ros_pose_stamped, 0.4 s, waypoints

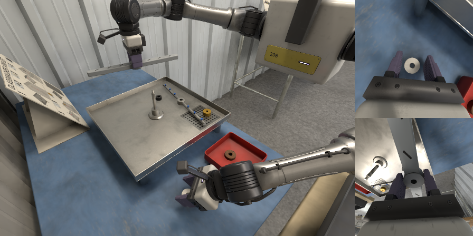R 603 -360 235, 0 0 -100, -25 -97 0, 43. L 730 83 31, 35 -61 -71, -87 -50 0, 50. Camera 895 267 506, -47 -60 -64, -77 63 -3
right_pose: {position: {x: 0.6032, y: -0.3600, z: 0.2347}, orientation: {x: 0.992, y: -0.126, z: 0.000, w: 0.000}}
right_gripper: {position: 0.0431}
left_pose: {position: {x: 0.7302, y: 0.0827, z: 0.0309}, orientation: {x: 0.800, y: -0.464, z: 0.330, w: 0.190}}
left_gripper: {position: 0.0503}

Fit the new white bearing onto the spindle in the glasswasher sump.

right_pose: {position: {x: 0.6033, y: -0.3599, z: 0.2352}, orientation: {x: 0.992, y: -0.126, z: 0.000, w: 0.000}}
right_gripper: {position: 0.0287}
left_pose: {position: {x: 0.7302, y: 0.0827, z: 0.0229}, orientation: {x: 0.800, y: -0.464, z: 0.330, w: 0.190}}
